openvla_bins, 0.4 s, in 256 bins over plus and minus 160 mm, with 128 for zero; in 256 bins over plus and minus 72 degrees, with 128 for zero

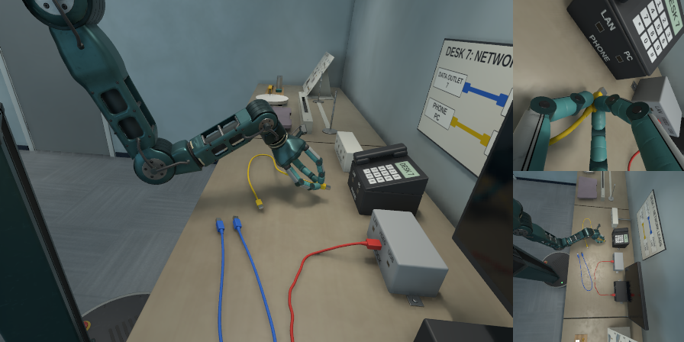R 167 26 771, 71 69 14, 11 9 -99, 7, tips 0 -16 152, 3 2 151, -13 8 152. Base. Camera 434, 3 -89 -46

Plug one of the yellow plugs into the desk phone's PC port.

155 141 127 129 119 123 0 128 128 128 129 129 128 128 128 128 128 128 128
